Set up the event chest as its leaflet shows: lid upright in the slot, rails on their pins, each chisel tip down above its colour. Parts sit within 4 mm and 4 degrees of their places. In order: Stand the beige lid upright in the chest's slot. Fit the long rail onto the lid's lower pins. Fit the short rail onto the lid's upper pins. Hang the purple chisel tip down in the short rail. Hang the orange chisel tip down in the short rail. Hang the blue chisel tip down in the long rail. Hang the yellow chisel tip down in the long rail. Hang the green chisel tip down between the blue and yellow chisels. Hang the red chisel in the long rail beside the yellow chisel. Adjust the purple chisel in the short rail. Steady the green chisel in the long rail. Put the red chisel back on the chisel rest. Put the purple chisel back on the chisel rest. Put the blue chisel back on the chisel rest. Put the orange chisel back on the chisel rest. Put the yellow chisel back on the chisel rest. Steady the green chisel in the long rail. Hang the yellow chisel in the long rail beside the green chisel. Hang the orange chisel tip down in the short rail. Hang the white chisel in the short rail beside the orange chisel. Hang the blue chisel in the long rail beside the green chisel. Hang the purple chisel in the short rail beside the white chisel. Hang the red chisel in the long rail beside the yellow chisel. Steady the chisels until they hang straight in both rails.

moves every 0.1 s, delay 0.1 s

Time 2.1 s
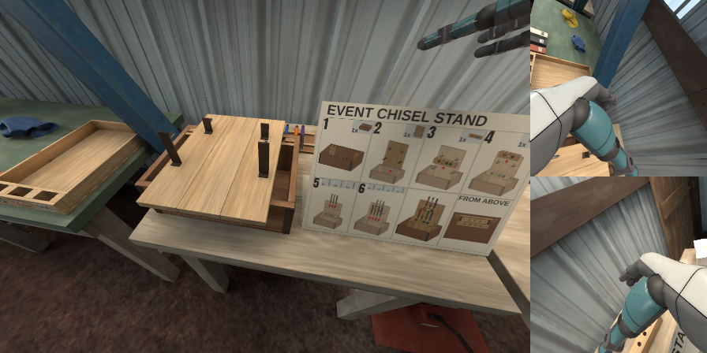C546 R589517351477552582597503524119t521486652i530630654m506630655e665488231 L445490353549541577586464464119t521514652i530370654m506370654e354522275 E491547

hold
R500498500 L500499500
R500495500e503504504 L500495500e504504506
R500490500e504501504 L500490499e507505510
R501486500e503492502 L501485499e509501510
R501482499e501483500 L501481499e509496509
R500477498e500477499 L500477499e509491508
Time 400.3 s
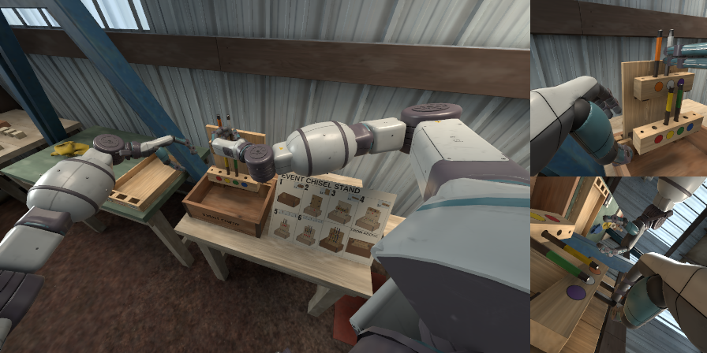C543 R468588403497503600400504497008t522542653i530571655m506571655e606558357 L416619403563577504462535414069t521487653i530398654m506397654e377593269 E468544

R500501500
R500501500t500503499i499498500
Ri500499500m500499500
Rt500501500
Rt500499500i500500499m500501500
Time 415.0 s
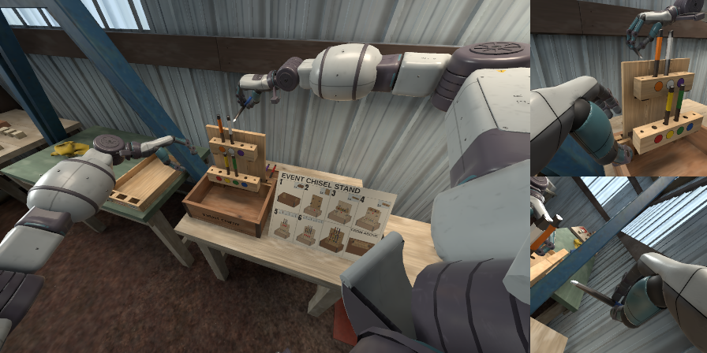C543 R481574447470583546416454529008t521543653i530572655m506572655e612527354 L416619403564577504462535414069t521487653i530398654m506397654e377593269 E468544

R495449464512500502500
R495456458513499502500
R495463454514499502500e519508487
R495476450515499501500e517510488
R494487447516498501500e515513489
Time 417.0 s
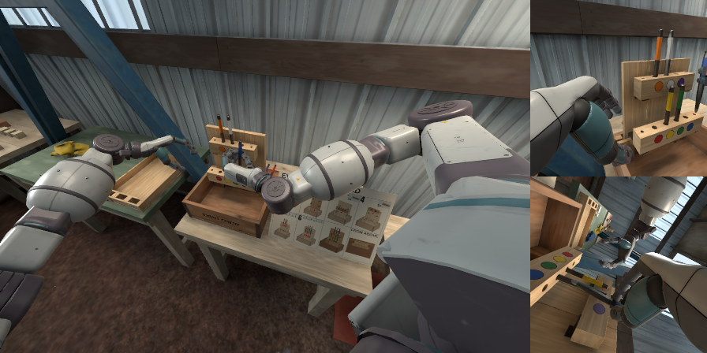C543 R479602384497508600400494498008t521543653i530572655m506572655e612557354 L416619403563577504462535414069t521487653i530398654m506397654e377593269 E468544

R504513512504504494500
R504510511
R503506508
R502503505
hold
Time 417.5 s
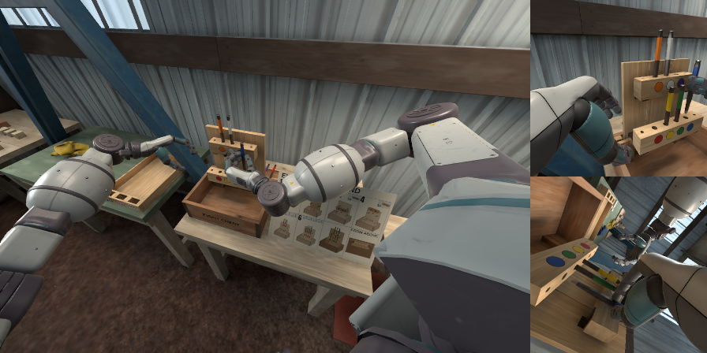C543 R480607389502503600400501502008t522543653i530572655m506572655e607559356 L416619403563577504462535414069t521487653i530398654m506397654e377593269 E468544

hold
hold
R500501499
R499503499t499506498
R499505499499500499500
R499506499
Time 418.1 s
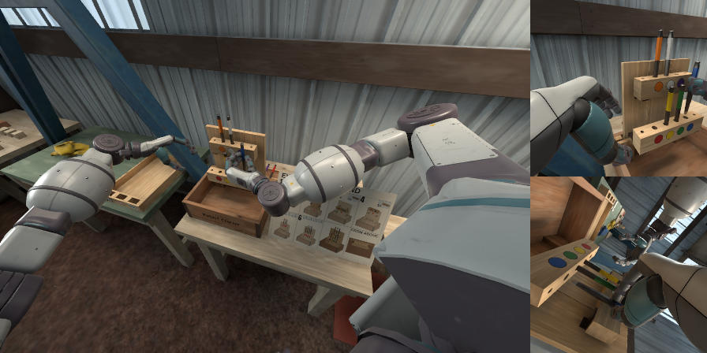C543 R480608389502503600400501502008t521543653i530572655m506572655e607559356 L416619403563577504462535414069t521487653i530398654m506397654e377593269 E468544

R500507500
R500509500e496501502
R500511500
R500512500
R500515500
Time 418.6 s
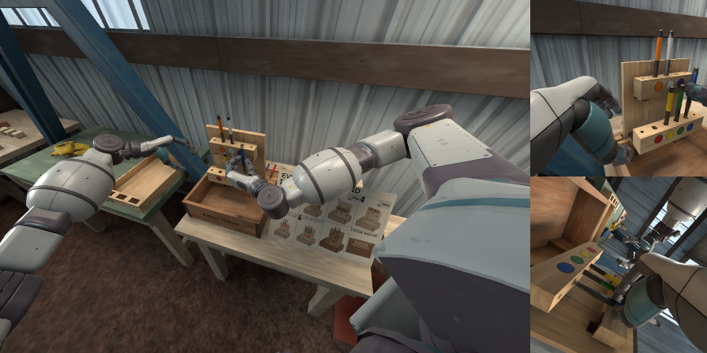C543 R480613389502504600400502502008t521543653i530572655m506572655e606560357 L416619403563577504462535414069t521487653i530398654m506397654e377593269 E468544

R500514500
R500515500
R501514500
R501512500
R500509500
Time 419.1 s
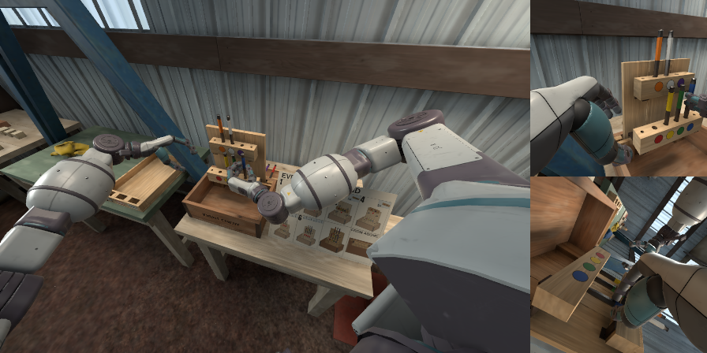C543 R480620389502504600400502502008t521543653i530572655m506572655e604564357 L416619403563577504462535414069t521487653i530398654m506397654e377593269 E468544

R500504500
R500501500e497498501
hold
hold
R500501500t499505499
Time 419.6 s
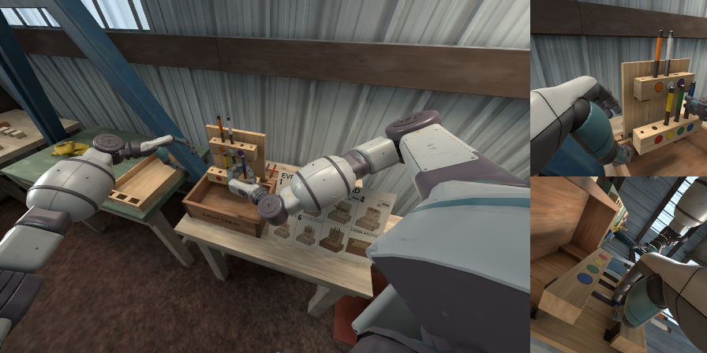C543 R480622389502504600400502502008t521543653i530572655m506572655e603565357 L416619403563577504462535414069t521487653i530398654m506397654e377593269 E468544

R500502500500501501500t499504499i500497499m500498499
Ri500498499
R500501500t499504499
Rt499503499
R500501500t500502499i500499499m500499499
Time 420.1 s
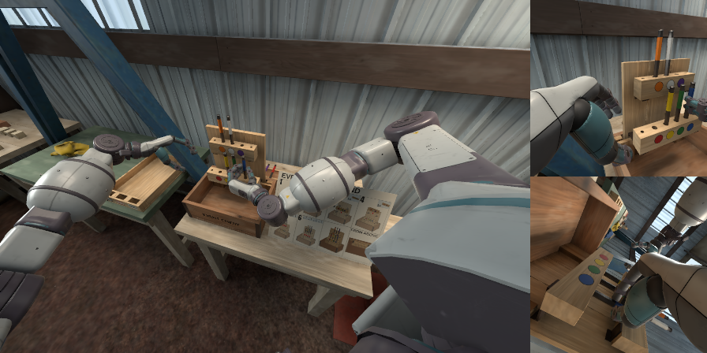C543 R480623389503504600400501503009t521543653i530572654m506572655e603566357 L416619403563577504462535414069t521487653i530398654m506397654e377593269 E468544

Rt500501500i500499500m500499500
Rt500500501i500501500m500501500
Rt500499500
Ri500501500m500501500
Rt500499499i500501500m500501500
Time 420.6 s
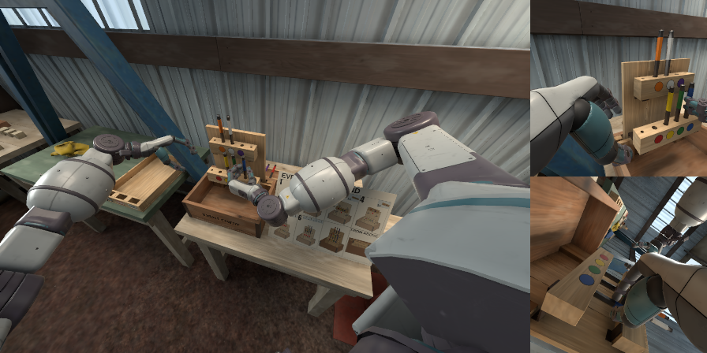C543 R480623389503504600400501503011t521541654i530573654m506573655e603566358 L416619403563577504462535414069t521487653i530398654m506397654e377593269 E468544

Rt500497500i500503500m500503500
Rt500496500i500504500m500505500
Rt500497500i500504500
Rt500499500
R500500498
